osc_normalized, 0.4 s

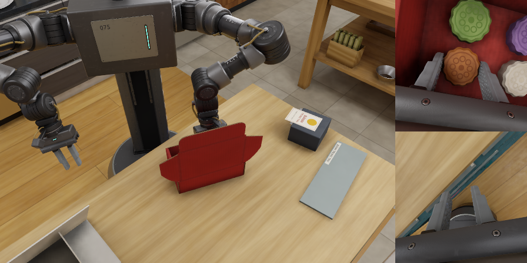R 516 -212 111, 33 21 -92, 5 -98 -21, 30. L 496 255 22, 39 7 -92, 16 -99 0, 52. Base. Camera 1230 106 938, -68 9 -73, 16 99 -3

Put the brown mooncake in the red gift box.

[0.034, 0.147, 0.054, 0.026, -0.065, 0.208, -0.27, -0.005, 0.001, 0.013, 0.000, 0.000, 0.000, -0.38, 0.000, 0.000, 0.000]
